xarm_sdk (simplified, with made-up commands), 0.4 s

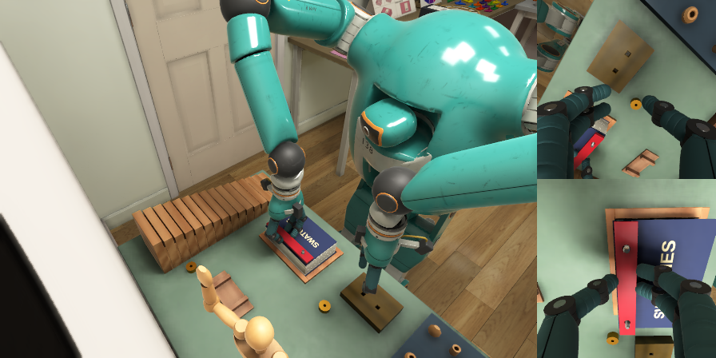R 394 -61 825, 0 1 -100, -100 -4 0, 18, tips 0 -18 146, 12 18 146, -12 17 147. L 366 154 891, -1 0 -100, 82 57 0, 34, tips 0 26 145, 12 -25 147, -12 -25 146. Base. Camera 728 307 1472, -45 -58 -68, -78 62 -1
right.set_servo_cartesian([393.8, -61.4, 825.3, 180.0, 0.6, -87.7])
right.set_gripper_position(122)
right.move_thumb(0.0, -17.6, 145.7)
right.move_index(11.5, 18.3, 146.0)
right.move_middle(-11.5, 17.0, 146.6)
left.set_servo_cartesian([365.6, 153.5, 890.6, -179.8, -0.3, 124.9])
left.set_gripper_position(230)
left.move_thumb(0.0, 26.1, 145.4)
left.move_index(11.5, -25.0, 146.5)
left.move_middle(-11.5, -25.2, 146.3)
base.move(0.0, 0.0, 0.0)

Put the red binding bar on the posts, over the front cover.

right.set_servo_cartesian([394.2, -61.4, 827.6, 180.0, 0.6, -87.9])
right.set_gripper_position(179)
right.move_thumb(0.0, -22.6, 146.2)
right.move_index(11.5, 22.8, 146.6)
right.move_middle(-11.5, 22.4, 146.9)
left.set_servo_cartesian([365.6, 153.5, 890.7, -179.8, -0.3, 124.9])
left.set_gripper_position(232)
left.move_thumb(0.0, 26.5, 145.4)
left.move_index(11.5, -25.2, 146.5)
left.move_middle(-11.5, -25.5, 146.3)
base.move(-0.1, 0.0, 0.0)
